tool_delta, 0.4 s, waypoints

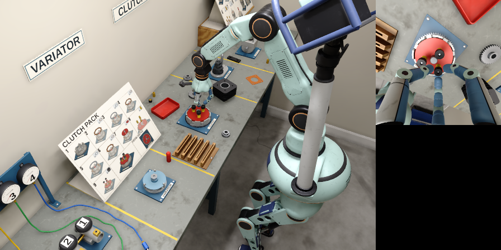R 65 1003 1162, 0 100 1, 41 -1 91, 24, tips 0 -20 146, 18 9 146, -18 10 147. Base. Camera 1111, 0 71 71, 100 0 0

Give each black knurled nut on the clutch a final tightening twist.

R529486512501499448502t500498500i501501500m499500500 B500500500
